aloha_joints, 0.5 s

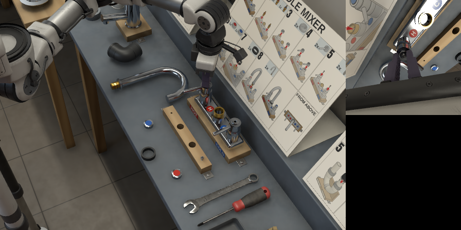R joints -40 93 80 105 84 99 154, 714 -104 127, 0 1 -100, -64 -76 0, 15. Torso joints 605. Base. Camera 214 -896 1108, 29 57 -77, 90 -45 0
[-0.697, 1.624, 1.394, 1.832, 1.471, 1.736, 2.694, 0.13, 0.605, 0.000, 0.000, 0.000]

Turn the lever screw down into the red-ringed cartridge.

[-0.707, 1.667, 1.428, 1.834, 1.439, 1.690, 1.542, 0.13, 0.606, 0.000, 0.000, 0.000]
